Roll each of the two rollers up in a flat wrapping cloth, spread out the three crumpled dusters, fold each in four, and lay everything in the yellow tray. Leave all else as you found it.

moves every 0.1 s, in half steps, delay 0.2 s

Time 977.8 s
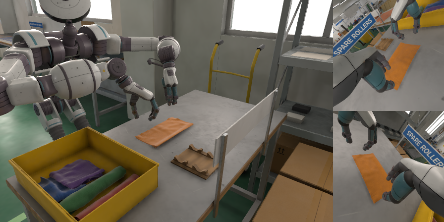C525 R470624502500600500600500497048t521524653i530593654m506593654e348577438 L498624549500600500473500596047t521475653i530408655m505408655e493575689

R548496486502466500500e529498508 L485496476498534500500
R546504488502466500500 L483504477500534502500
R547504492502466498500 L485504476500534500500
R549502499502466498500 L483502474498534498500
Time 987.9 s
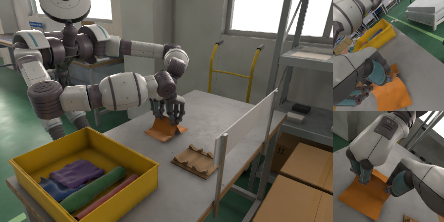C525 R504634511497600502562500578000t520545654i525566655m507566654e385587455 L486634526503600497562500578000t520454654i530434655m505436655e502584657

R503444496 L498448500502500502500e505480495
R500446498 L498448502e503480494
R503440496498500498500 L496444499
R498446498 L496448501502498502500
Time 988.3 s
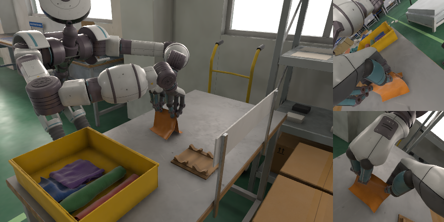C525 R504624511497600502562500578000t520545654i525566655m507566654e385582454 L485624526502600498562500578000t520454654i530434655m505436655e503580657

R498448498498498498500 L496450501504498503500
R501446496e501468496 L496448499
R501450496498500498500e500468498 L496452499504500503500e503476490
R499458494e498474498 L496462501
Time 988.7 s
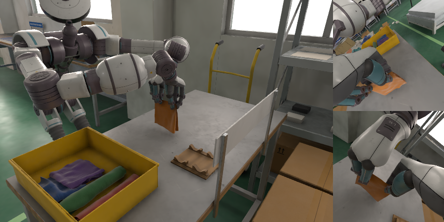C525 R504613511499600501562500579000t520545654i525566655m507566654e386577454 L485613526502600499562500579000t520454654i530434655m505436655e503576656

R501466496498500498500 L498468502
R501482496 L496484501
R503488496
hold
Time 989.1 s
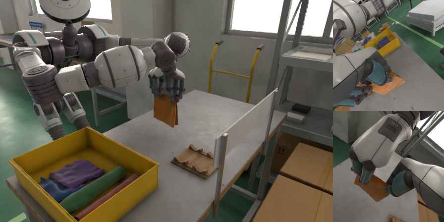C525 R504606511500600500562500579000t520545654i525566655m507566654e386571454 L485606526501600500562500579000t520454654i530434655m505436655e504572654

L498500502
hold
hold
hold
